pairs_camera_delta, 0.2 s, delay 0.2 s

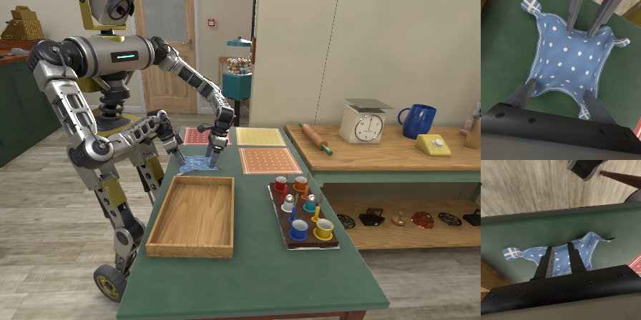R -248 4 1107, 34 79 52, -23 -46 86, 27. L -132 -2 1129, -34 87 36, -27 -46 85, 92. Base. Camera 543, 4 -89 -46

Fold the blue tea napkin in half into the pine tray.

R: position x=-6 y=+8 z=+3 rotation rx=-0.4 ry=-0.4 rz=+0.7 grip=+1 | L: position x=+0 y=+7 z=+5 grip=-1 | base forward=+0 left=+0 turn_left=+0.0
